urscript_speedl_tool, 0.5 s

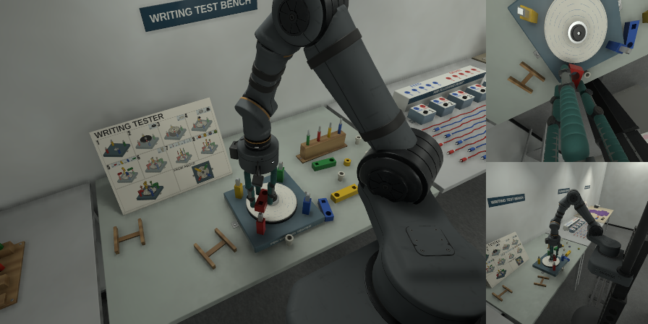R 7 628 553, 0 100 1, 77 -1 64, 41. Base. Camera 786, -4 66 75, 100 7 0

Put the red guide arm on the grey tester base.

speedl(in_tool([-0.001, -0.006, 0.019, 0.00, -0.01, 0.00]), a=5)
rq_move(185)
set_base([0.000, 0.000, 0.000])
